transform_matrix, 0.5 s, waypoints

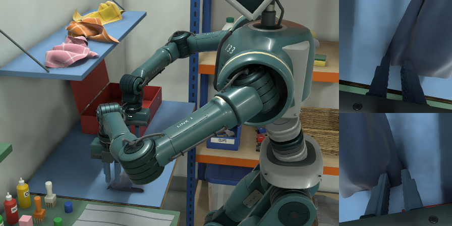R 440 -94 34, 0 0 -100, 100 1 0, 18. L 442 138 35, 0 1 -100, -100 0 0, 18. Base. Camera 58 1268 799, 17 -89 -42, -98 -19 0
right matrix: -0.013 1.000 0.004 0.440 1.000 0.013 0.001 -0.094 0.001 0.004 -1.000 0.034; gripper: 0.018
left matrix: 0.002 -1.000 0.004 0.442 -1.000 -0.002 0.006 0.138 -0.006 -0.004 -1.000 0.035; gripper: 0.018
base: 0.000 0.000 0.000

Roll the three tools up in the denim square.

right matrix: -0.013 1.000 0.006 0.443 1.000 0.013 0.002 -0.096 0.002 0.006 -1.000 0.014
left matrix: 0.002 -1.000 0.007 0.444 -1.000 -0.002 0.005 0.136 -0.005 -0.007 -1.000 0.013
